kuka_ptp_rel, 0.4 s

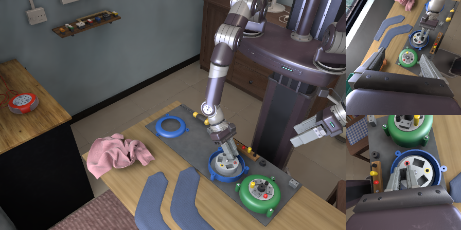R joints -18 65 43 56 87 37 26, 429 74 73, -1 63 -78, 100 0 -1, 20. L joints 38 30 12 118 70 46 3, 426 281 344, 43 -53 -73, -90 -31 -31, 94. Torso joints 871. Base. Camera 1125 474 976, -50 -55 -67, -74 67 0

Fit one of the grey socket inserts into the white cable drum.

R: PTP_REL {A1 -0.09, A2 0.04, A3 -0.11, A4 0.01, A5 -0.08, A6 -0.07, A7 0.21}
R: GRIP(29.6)
